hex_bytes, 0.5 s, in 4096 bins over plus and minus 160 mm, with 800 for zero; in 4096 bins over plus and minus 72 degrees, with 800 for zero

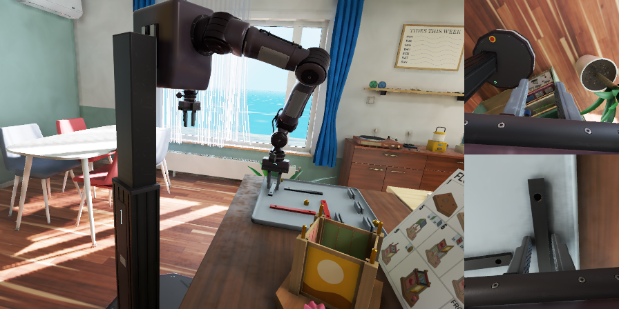R 205 400 1060, 0 100 0, -96 0 28, 27. L -211 205 1378, 0 100 0, 70 0 71, 36. Base. Camera 422, 2 25 97, 100 -7 0

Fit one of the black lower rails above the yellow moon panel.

80480D8057FE804801EC6800800800800800800ABB800800800
